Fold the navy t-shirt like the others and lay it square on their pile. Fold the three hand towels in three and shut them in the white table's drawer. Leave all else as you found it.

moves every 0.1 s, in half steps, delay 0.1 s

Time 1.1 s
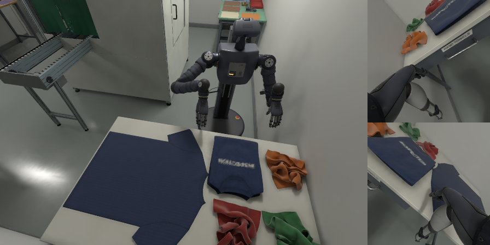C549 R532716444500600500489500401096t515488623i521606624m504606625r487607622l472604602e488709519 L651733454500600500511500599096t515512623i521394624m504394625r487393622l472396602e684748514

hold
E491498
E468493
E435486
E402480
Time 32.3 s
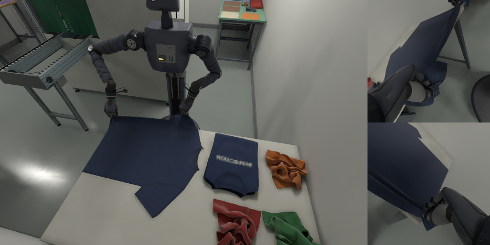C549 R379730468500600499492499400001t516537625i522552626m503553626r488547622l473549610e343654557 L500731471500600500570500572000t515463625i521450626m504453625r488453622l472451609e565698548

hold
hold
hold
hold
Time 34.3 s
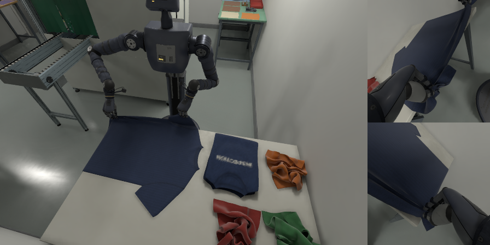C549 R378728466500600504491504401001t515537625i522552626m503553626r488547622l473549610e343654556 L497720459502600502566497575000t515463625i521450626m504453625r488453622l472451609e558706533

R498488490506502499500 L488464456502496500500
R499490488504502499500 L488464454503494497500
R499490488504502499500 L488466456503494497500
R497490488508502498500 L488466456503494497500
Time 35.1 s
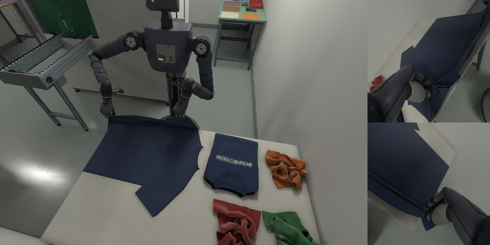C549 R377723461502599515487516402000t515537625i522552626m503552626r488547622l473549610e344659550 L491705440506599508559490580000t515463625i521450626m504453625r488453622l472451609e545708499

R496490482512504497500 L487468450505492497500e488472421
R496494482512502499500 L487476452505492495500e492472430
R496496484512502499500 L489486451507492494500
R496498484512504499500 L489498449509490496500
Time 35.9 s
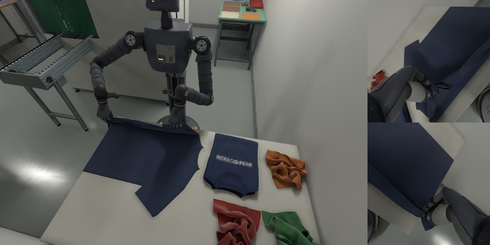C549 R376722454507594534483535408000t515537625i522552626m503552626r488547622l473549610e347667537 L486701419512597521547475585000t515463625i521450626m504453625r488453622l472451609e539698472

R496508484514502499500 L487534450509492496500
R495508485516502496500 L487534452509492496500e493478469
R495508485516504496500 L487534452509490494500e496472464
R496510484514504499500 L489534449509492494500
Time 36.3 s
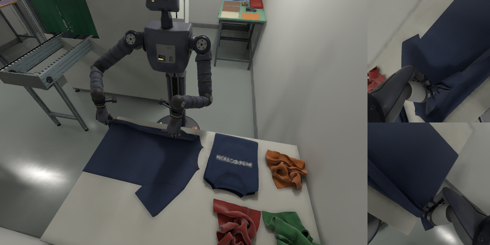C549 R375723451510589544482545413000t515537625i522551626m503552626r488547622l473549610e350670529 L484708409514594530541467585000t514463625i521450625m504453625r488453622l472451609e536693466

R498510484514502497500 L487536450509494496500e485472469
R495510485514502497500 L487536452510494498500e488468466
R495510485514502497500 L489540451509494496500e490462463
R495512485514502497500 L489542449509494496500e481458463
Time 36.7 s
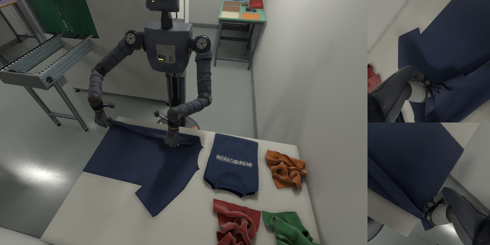C549 R374725448512584553481554418000t515537625i522551626m503552626r488547622l473549610e353672522 L481716399515591538535459584000t514463625i521450625m504453625r488453622l472451609e533687459

R495514485514502497500 L489544449509494496500
R495514487514502497500 L489546449509494496500
R495514487512502497500 L488544454507494496500
L491528471504496499500
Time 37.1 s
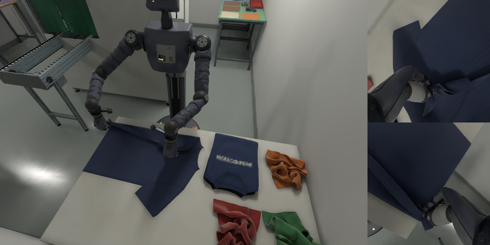C549 R373728446515578561481563424000t515537625i522551626m503552626r488547622l473549610e357673515 L478725388517587546530451582000t514463625i521450625m504453625r488453622l472451609e525678451

R500502498
hold
hold
hold
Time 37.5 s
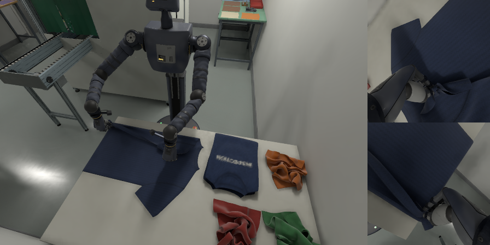C549 R373729445516577562481564426000t515537625i522551626m503552626r488547622l473549610e358673512 L478728386516587547529450582000t514463625i521450625m504453625r488453622l472451609e521674449

hold
hold
R498500500
L500498500
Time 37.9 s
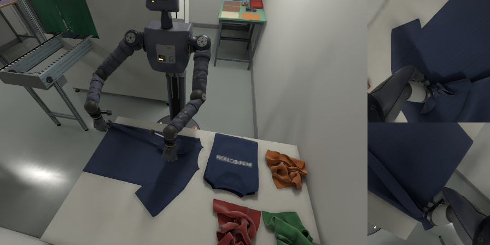C549 R373729445516577562481564425000t515537625i522551626m503552626r488547622l473549610e358673512 L478728386516587547529450582000t514463625i521450625m504453625r488453622l472451609e521674450

R498500500502500500500
R500500500
hold
L500500500
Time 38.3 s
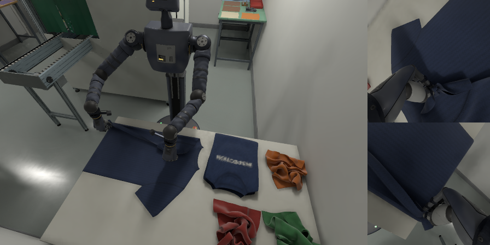C549 R373729445516576563481565426000t515537625i522551626m503552626r488547622l473549610e358673512 L478728386516587547529450582000t514463625i521450625m504453625r488453622l472451609e521674449

hold
Rt505535483i497481491m501490495l499500500 Lt505464482m501508495r500499500l500499500
Rt503523490i498491495m501498497r499507500l498507501 Lt503477490i499509496m501500498r499493501l499494501
Rt501500498i499510501m501511500r499521502l498516501 Lt501500498i500491500m501490499r499482501l499482501
Rt501486500i499518500m501520501r499520500l500524500 Lt501516500i500481501m500480502r500480500l499480500
Rt500481501i499517500m500517500r501513499l501518499 Lt501519500i499479499m500483500r501487499l501482499
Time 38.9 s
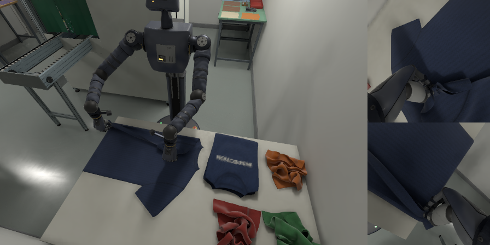C549 R373729445516576563481565426002t515539624i521555626m504556625r487556623l471556611e358673512 L477728386516587547529450582000t514461624i521448626m504449625r487445623l471444610e521674449

Rt500484501i500513499r501508498l502508499 Lm500486500r501492499l502491499
Rt500494500i500505499m500503499l501503499 Lt500505500i500494500r500494499l502495499
Li500499500
Rt500501500i500499500m500499500 Lr500498500l500499500
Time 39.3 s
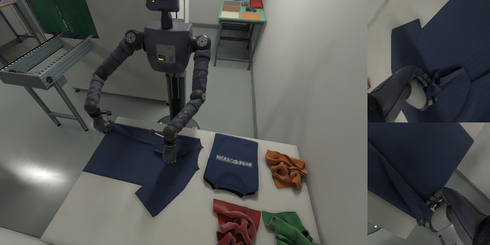C549 R373729445516576563481565426036t515521625i521573626m504573625r487571621l472573610e358673512 L478728386516587547529450582036t515479624i521427625m504429625r488430622l473426609e521674449

Li500501500
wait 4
R500498502
hold
hold
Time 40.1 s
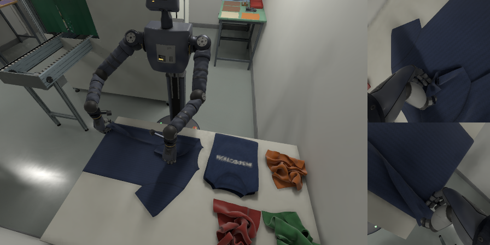C549 R373729445516576563481565426035t515522625i521572626m504572625r487572621l472574609e358673512 L478728386516587547529450582036t515479625i521428626m504428625r488428622l472425609e521674449

R500500498 L500500498
R497498488 L497500488
R495498479 L495498479498500500500
R493496471 L492494473496500501500
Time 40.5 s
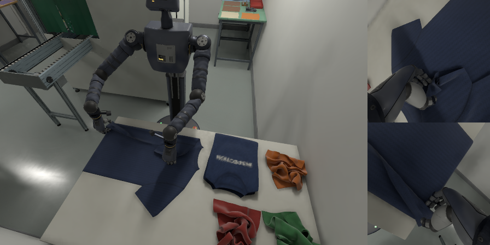C549 R373728444516576563481565426035t515522625i521572626m504572625r487572621l472574609e358673511 L477728384516587547529450582036t515479625i521428626m504428625r488428622l472425609e520673449

R493494469 L494494473
R493492467 L494492475496500501500
R492492465496500501500 L495490477494500501500
R492486463486500503500 L497486476488500503500
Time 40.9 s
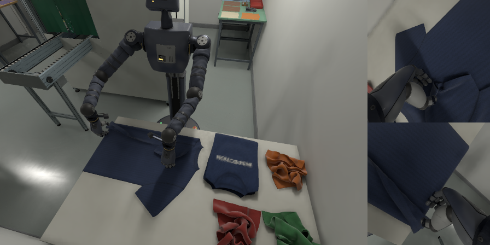C549 R371727437516576563481565426035t515522625i521572626m504572625r487572621l472574609e361672505 L476726379516588545529452583036t515479625i521428626m504428625r488428622l472425609e515667446

R491478461477500507500 L497480478481500506500
R493470459473500508500 L501474479477500509500
R496462456471500509500 L505466478477500509500
R498456453471500507500 L507460478477500507500
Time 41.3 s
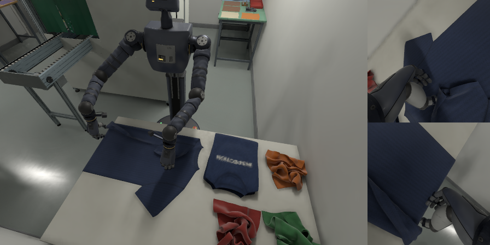C549 R369723428512586550479551417035t515522625i521572626m504572625r487572621l472574609e361671504 L475722373511594533531465588036t515479625i521428626m504428625r488428622l472425609e518669447

R497452449471500507500 L508456480477500507500
R496448446471500507500 L510450479479500509500
R496448448473500506500 L510452479481500508500
R499464467482500504500 L507468486487500505500
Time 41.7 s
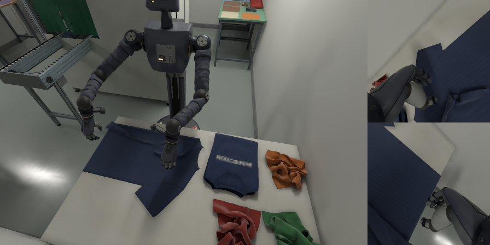C549 R368712416508595530477531408035t515522625i521572626m504572625r487572621l472574609e360669503 L477712368506598517533482593036t515479625i521428626m504428625r488428622l472425609e525672448

hold
R500500498
hold
R505502503498502500500t500496500i500504500m500504500r500504500l500504500 L500500502498498500500t500503500i500496500m500496500r500496500l500496500
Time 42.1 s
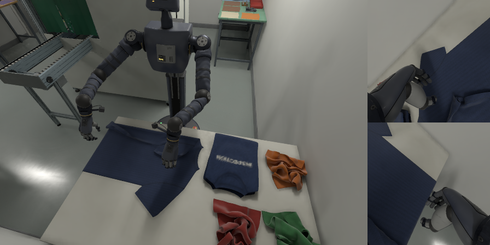C549 R368709413507597525476526406035t515522625i521572626m504572625r487572621l472574609e360668502 L477710367504599513533486593036t515479625i521428626m504428625r488428622l472425609e527673448

R533502521487504505500t500488500i500512500m500512500r500512500l500512500 L505500513490498502500t500512500i500488500m500488500r500487500l500488500
R564502539477506509500t500488500i500512500m500512500 L508504527480498504500i500488500
R576502548472506510500e483526563 L509504533475496508500
R574502545470508511500r500503500l500502500e488524556 L509506531475496508500r500498500
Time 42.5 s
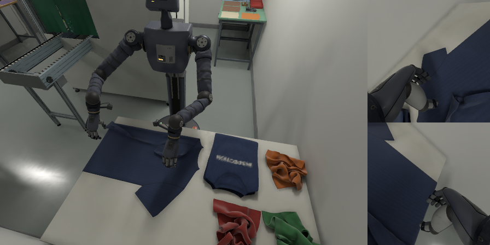C549 R377710417503599514472514405057t515511625i521583626m504583625r487583621l472586609e359671508 L478710370502600504532496595057t515489625i521417626m504417625r487416622l472414609e532678452

R567508542472508510500 L508510527475496508500m500499500
R560514538471508509500 L506516525477496507500e540540542
R553516533471506509500 L505516523477496507500
R546516533472506510500 L505518523475496508500
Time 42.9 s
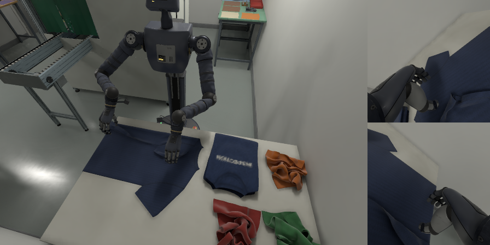C549 R390712425495600492467491406060t515509625i521584626m504584625r487585621l472587609e358677520 L479712374497599485528515595060t515491625i521416626m504416625r487415622l472413609e540688461

R538516530472508510500 L505520523475496508500
R531518528472508510500 L506522519475496508500
R523520521470508511500 L504524518475496508500
R517524519472506510500 L504526516477498507500
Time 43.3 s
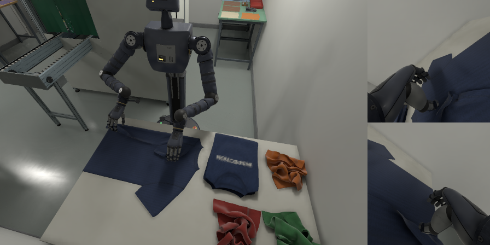C549 R397715430487595471463468413060t515509625i521584626m504584625r487585621l472587609e361684528 L480716378492594467524534591060t515491625i521416626m504416625r487415622l472413609e546695471

R508532517483504506500 L503530514487498505500
R501538514 L505536511
R496550509 L504544507500500500500
R493554506 L505548505
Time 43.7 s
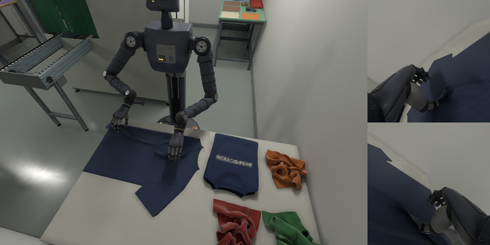C549 R398722433483591462462458417060t515509625i521584626m504584625r487585621l472587609e364689535 L481723381489591459522542588060t515491625i521416626m504416625r487415622l472413609e547700479

R495536503e502500508 L503532503
R498512502
L500500500
hold
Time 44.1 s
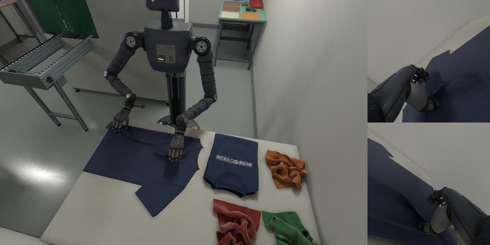C549 R398728434483591462462458417060t515509625i521584626m504584625r487585621l472587609e365690537 L482728381490591459522542588060t515491625i521416626m504416625r487415622l472413609e547701482

hold
R484500500 L499498494
R469500501 L497498488
R461500501 L497500486
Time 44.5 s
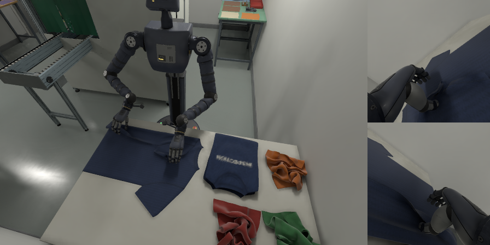C549 R396728434482591462463458417060t515509625i521584626m504584625r487585621l472587609e364689537 L482728380490591460522542588060t515491625i521416626m504416625r487415622l472413609e547701481

R461500499 L497500486
R463500498 L498500484
R465500500 L498498484
R465500500 L496500484
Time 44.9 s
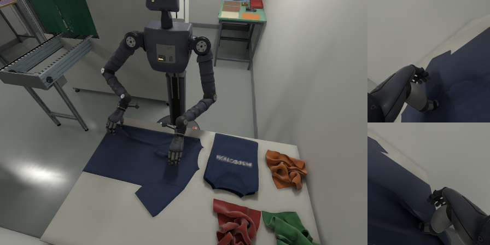C549 R388728434483591462462458417060t515509625i521584626m504584625r487585621l472587609e360685539 L481728377490591460522542588060t515491625i521416626m504416625r487415622l472413609e545700479

R465500498 L496500484
R463500498e480478504 L496500482
R461500499 L498498482
R463500498 L498500482
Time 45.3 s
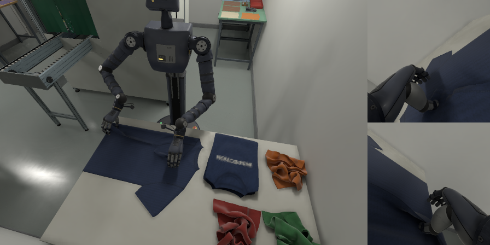C549 R380728434483591462462458417060t515509625i521584626m504584625r487585621l472587609e357681541 L480728374489591460522542588060t515491625i521416626m504416625r487415622l472413609e543699476

R465500500 L498500482
R469498497 L498500480
R474498492 L495498479
R480500484 L495500477
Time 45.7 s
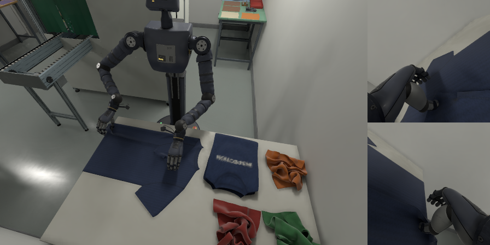C549 R373728433483591462463458417060t515509625i521584626m504584625r487585621l472587609e354678542 L480729370490591460522542588060t515491625i521416626m504416625r487415622l472413609e541698474

R483500479 L496498474
R483500471 L498500472
R484500465 L497498470498500500500
R484500458 L496500472
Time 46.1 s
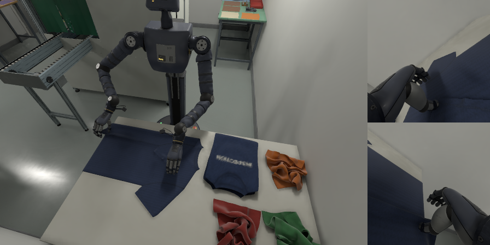C549 R369728428483591462462458417060t515509625i521584626m504584625r487585621l472587609e354678540 L479728364490591460522542588060t515491625i521416626m504416625r487415622l472413609e538696470

R484500456 L496498472
R486500454e506502464 L497500476
R486498454 L495498479502500500500
R487490452507496496500 L494492483510500498500
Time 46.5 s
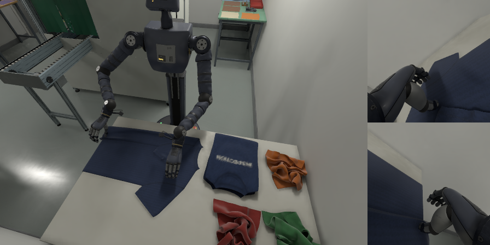C549 R365729418483591462462458417060t515509625i521584626m504584625r487585621l472587609e356679533 L478728358489591459522542588060t515491625i521416626m504416625r487415622l472413609e535693466

R491482451517494494500 L494480483518500496500
R492464446521492491500 L495466485521500495500
R497454443523492491500 L493456487523500493500e492454455
R501444440523492491500 L492446490523500493500
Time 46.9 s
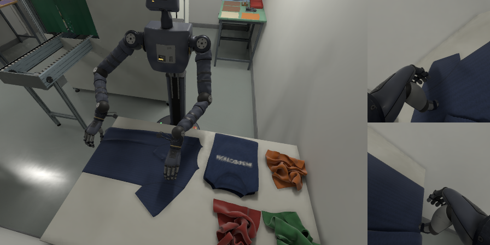C549 R364724408489595472465470411060t515509625i521584626m504584625r487585621l472587609e355675522 L477723355492595471523530593060t515491625i521416626m504416625r487415622l472413609e533687459

R503442442521492491500 L494444493521500495500
R504460462 L495462497514500497500
R501484487504498499500 L500486500506500499500
hold
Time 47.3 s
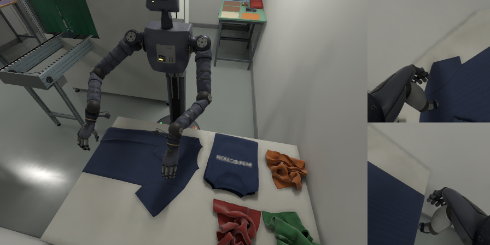C549 R364715398494598484467483407060t515509625i521584626m504584625r487585621l472587609e357668508 L476715354496598483524517595060t515491625i521416626m504416625r487415622l472413609e530678452

R498500502
L500500500
hold
hold
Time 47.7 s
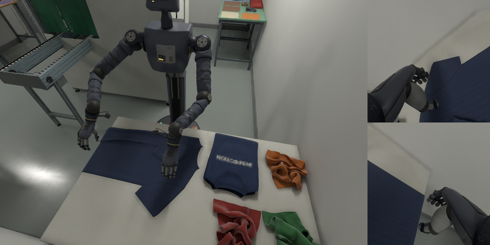C549 R364715398494598484468483407060t515509625i521584626m504584625r487585621l472587609e357668508 L476715354496599483524517595060t515491625i521416626m504416625r487415622l472413609e530678451

B501500500
B508500500
B521500500
B536500500
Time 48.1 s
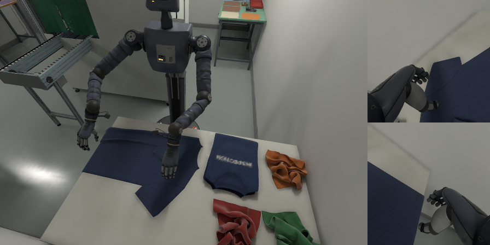C549 R364714397494598483468482407060t515509625i521584626m504584625r487585621l472587609e356668507 L475714353495598483524518595060t515491625i521416626m504416625r487415622l472413609e530678450

B548500500
B555500499
L499504496 B557500499
B553500499
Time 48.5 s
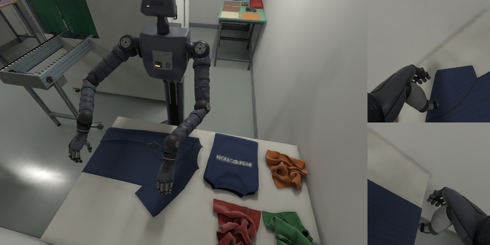C549 R359715376494598484468483407060t515509625i521584626m504584625r487585621l472587609e352668489 L470715332496599483524517595060t515491625i521416626m504416625r487415622l472413609e526678432

B545500500
B534500500
B520500500
hold
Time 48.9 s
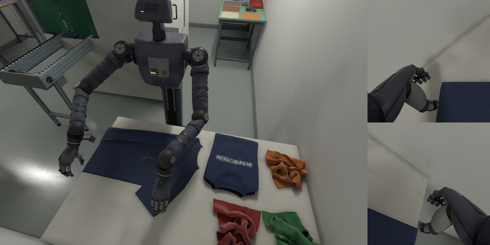C549 R355715359494599484467483407060t515509625i521584626m504584625r487585621l472587609e348668470 L466715315496599484524517596060t515491625i521416626m504416625r487415622l472413609e521678413

hold
hold
hold
hold
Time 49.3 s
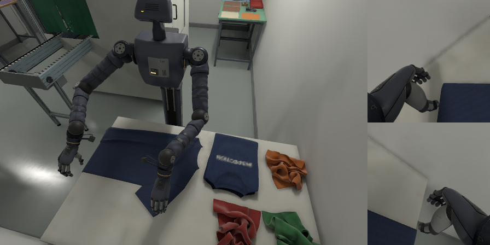C549 R355714359494598483467482407060t515509625i521584626m504584625r487585621l472587609e347668468 L466714315495598483524518595060t515491625i521416626m504416625r487415622l472413609e521678411

hold
hold
hold
hold
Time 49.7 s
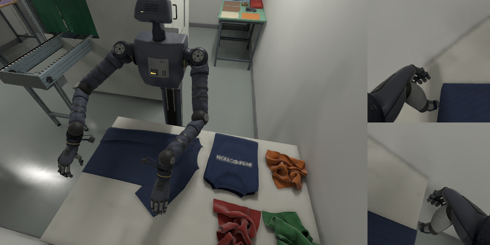C549 R355715359494598484467483407060t515509625i521584626m504584625r487585621l472587609e347668468 L466715315495599483524517595060t515491625i521416626m504416625r487415622l472413609e521678411

hold
L500502498
R500510500e500510500 L500510500e500510500
R500526502e500526500 L500524502e500526500
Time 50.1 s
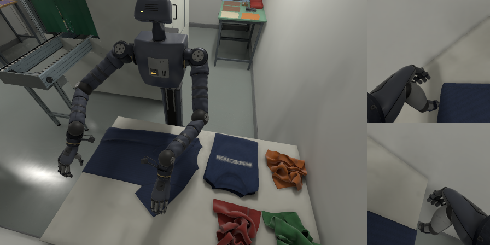C549 R355715359494598484467483407060t515509625i521584626m504584625r487585621l472587609e347668468 L466715314495599483524517595060t515491625i521416626m504416625r487415622l472413609e521678411

R500542502e500540500 L500542502e500540500
R500548498e502546500 L500548498e500544500
R500546498e500544500 L500546498e500544500
R500534500e498538500 L500534500e500540500
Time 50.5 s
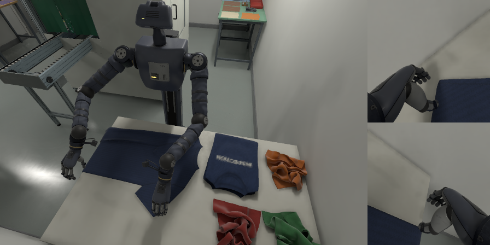C549 R355724359494598484467483407060t515509625i521584626m504584625r487585621l472587609e348675468 L466724315496599483524517595060t515491625i521416626m504416625r487415622l472413609e521685412

R500516502e498522500 L500516502e500524500
hold
hold
hold
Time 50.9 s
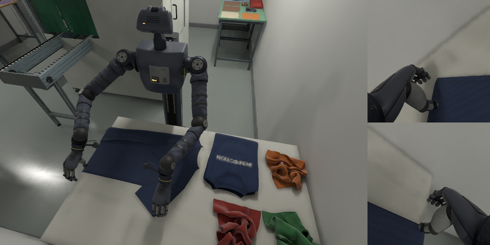C549 R355727359494598484467482407060t515509625i521584626m504584625r487585621l472587609e347680468 L466727315495598483524517595060t515491625i521416626m504416625r487415622l472413609e521691412

hold
R509504510506498499500t500502500i500498500m500498500r500497500l500498500 L493504497504500499500t500498500i500502500m500502500r500502500l500502500
R515506519510496498500t500511500i500490500m500489500r500489500l500490500 L487506495510500498500t500490500i500510500m500511500r500511500l500510500
R518506525511494495500t500512500i500489500m500488500r500488500l500489500 L484506493512500497500t500489500i500511500m500512500r500512500l500511500
R518506525511494495500t500511500i500488500m500489500r500489500l500490500 L484506493512500497500t500489500i500512500m500511500r500511500l500510500
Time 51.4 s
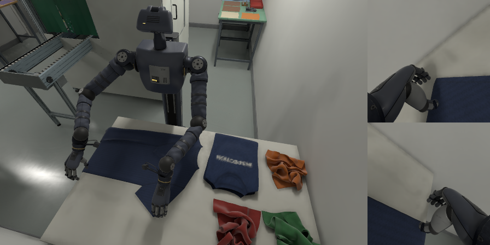C549 R356728361495599487469486406053t515512625i521581626m504581625r487581621l472583610e347680469 L465728314496599487524514596054t515488625i521419626m504419625r487419622l472418610e518689410

R518506525511494495500t500503500i500497500m500499500l500494500 L484508493511500495500t500497500i500506500m500505500l500504500
R518506525512494497500t501514497i500492498m500496499 L484506493511500495500t500497500i500504500m500503500r500503500l500503500
R518508525512494497500t500500499i500498500m500499500 L484506491512500497500t500499499m500501500
R517508523511494495500t500509498i500493499m500496499 L486506493510500498500t500492499i500505499m500502500
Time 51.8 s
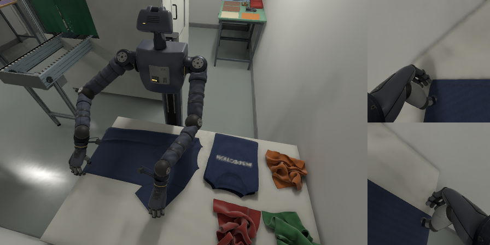C549 R360729366498600495473495404032t516524624i521570625m504572625r487570621l472572610e346679470 L462730313499600495525505597034t515479625i521430626m504430625r487430622l472427609e511682407

R509504514t499496501i500502501m500499501 L489504498t500498500i500501500m500501500
R503500505t500505500i500499500m500499500 Lt500494499i500503499m500501500
Rt500496501i500503500 L502500500t500502500i500498500m500499500
Rt500497501i500502500
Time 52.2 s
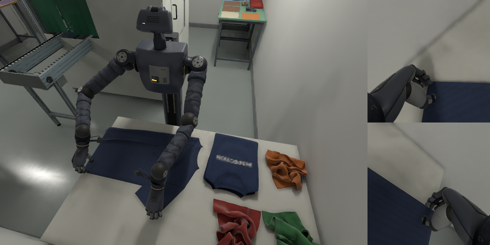C549 R362730370500600500475500403026t515528624i521568625m504569625r487570621l472572610e345679471 L459730313500600500525500597027t515474624i521433625m504431625r488430622l472428609e506678406

hold
hold
R500508498 L500506500
R500516498 L500514500
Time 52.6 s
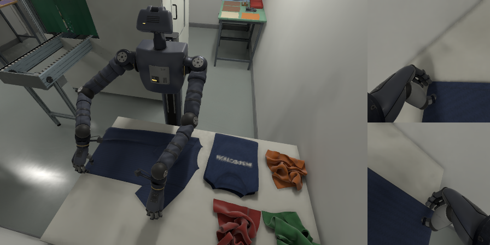C549 R363730370500600500475500403029t515525625i521569625m504569625r487570621l472572610e345679471 L459730312500600500525500597030t515476624i521431625m504430625r488430622l472428609e506678406

R500520498 L500520500
R500518498 L500518500
R500512500 L500512500
R500504500
